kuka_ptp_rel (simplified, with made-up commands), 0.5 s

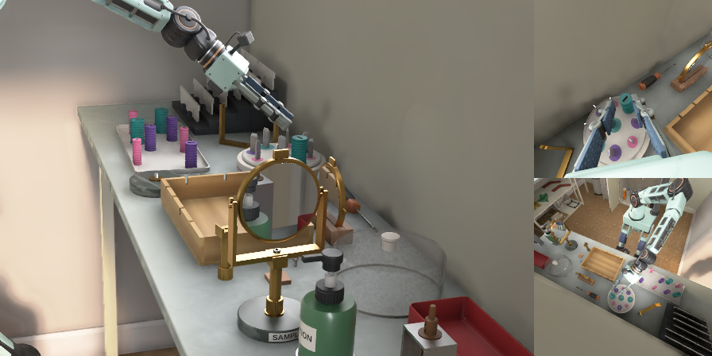R joints -63 54 -55 90 3 18 -126, 714 178 147, 72 -28 -64, -36 -93 1, 37. Torso joints 302. Base. Camera 190 -1550 678, 26 90 -35, 96 -26 3

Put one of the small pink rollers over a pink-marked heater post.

PTP_REL {A1 -17.44, A2 -7.97, A3 -3.87, A4 20.73, A5 -5.34, A6 -12.90, A7 0.76}
GRIP(31.8)
